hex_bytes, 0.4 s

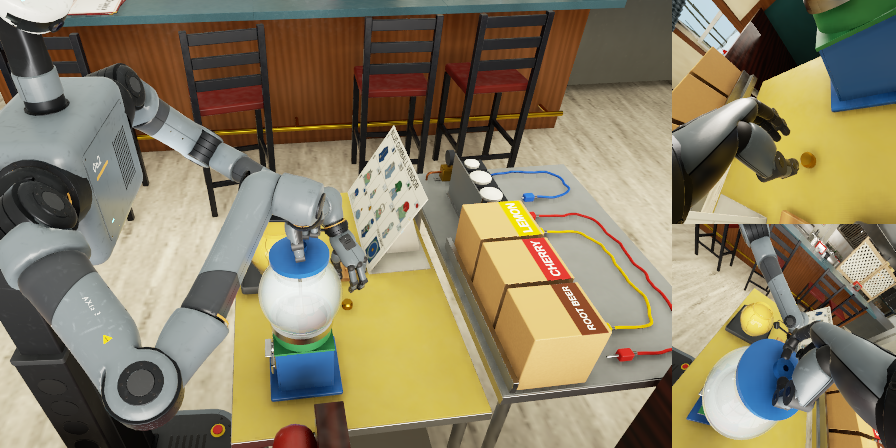R -67 680 763, 1 100 -2, 2 2 100, 14, tips 16 25 108, 26 66 109, 6 45 64, -14 43 56. L 35 975 968, 1 100 -1, -65 1 76, 39, tips 17 -19 123, 26 -74 124, 6 -75 124, -13 -40 66. Base. Camera 1077, 0 63 78, 100 -1 0

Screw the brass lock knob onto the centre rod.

7FE7FA8697A88717FEFF68008008008008008008008008008008008008008008008008008008AC800800800800800800800800800800800800800800800
